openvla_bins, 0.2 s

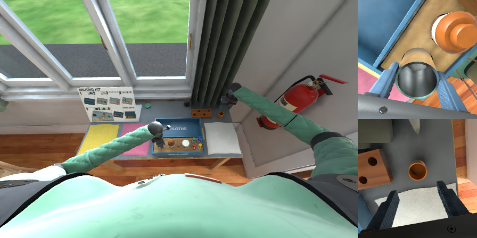R 368 -85 964, 0 53 85, 100 -1 1, 63. L -132 169 844, 0 54 84, 43 76 -48, 60. Base. Head 0 57. Camera 901, 0 -54 -84

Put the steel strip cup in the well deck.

128 128 128 128 128 128 146 128 130 131 128 128 128 121 128 128 128 128 128
